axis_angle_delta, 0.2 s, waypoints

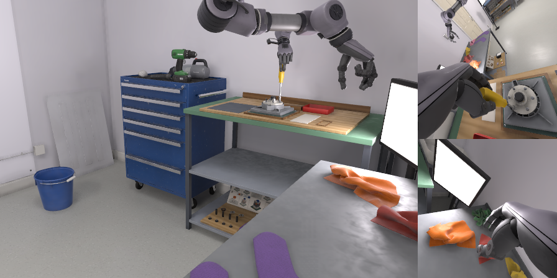R 381 -399 1120, 0 0 -100, 98 -18 0, 41, tips 15 19 124, 23 75 126, 5 75 125, -11 40 66, -27 38 59. L 467 431 1100, 8 -2 -100, 27 96 0, 20, tips 14 -28 124, 22 -64 125, 5 -62 125, -12 -43 56, -28 -40 50. Base. Camera -206 -1330 1243, 15 95 -29, 99 -15 1

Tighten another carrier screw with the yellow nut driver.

right position: -0.1 0.0 0.0; rotation: 0.88 0.39 -0.27 0.2; gripper: 4.2; thumb: 0.0 0.0 0.0; index: 0.0 0.0 0.0; middle: 0.0 0.1 0.0; ring: 0.0 0.0 0.0; little: 0.0 0.0 0.0
left position: -0.2 -0.2 -0.2; rotation: -0.01 0.18 -0.98 4.8; gripper: 0.5; thumb: 0.7 -3.7 -1.6; index: -0.2 2.3 -0.9; middle: 0.0 1.6 -0.8; ring: 0.0 0.0 0.0; little: 0.0 0.0 0.0
base: 0.0 0.0 0.0
